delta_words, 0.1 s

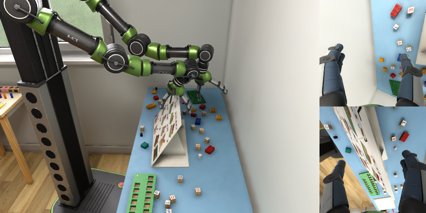R 57 699 1104, 0 100 0, 96 0 -28, 126, tips 0 -75 146, 12 74 147, -12 74 147. L 254 677 1191, 46 88 -13, -84 48 24, 126, tips 0 75 145, 12 -74 147, -12 -74 147. Base. Camera 1693, -2 53 85, 100 3 0

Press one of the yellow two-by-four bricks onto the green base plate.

R right 0 tipaway 0 L left 1 down 1 away 2 tipaway 0t500495500i500505500m500505500
